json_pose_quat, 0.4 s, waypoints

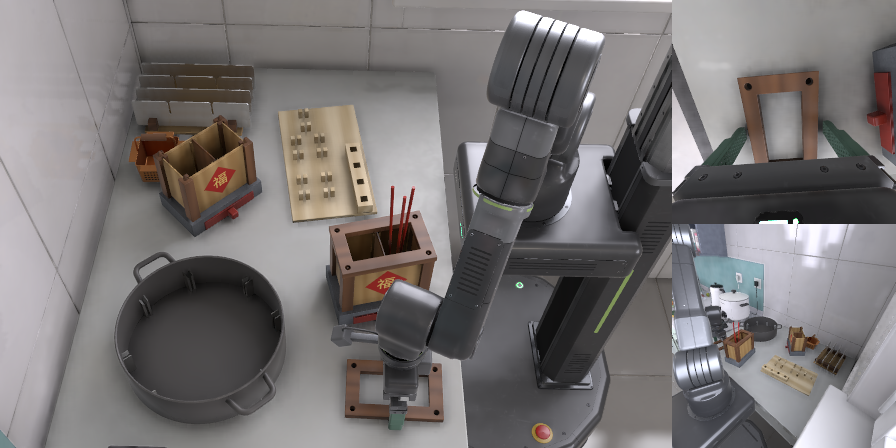R 299 361 814, 0 0 -100, -2 -100 0, 110. Camera 393 872 1893, 0 -61 -79, -100 -2 1
{"arm": {"position": [0.299, 0.361, 0.814], "rotation": [0.002, 1.000, -0.011, -0.001], "gripper": 0.110}}

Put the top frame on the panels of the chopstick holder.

{"arm": {"rotation": [0.003, 1.000, -0.011, -0.001], "gripper": 0.070}}
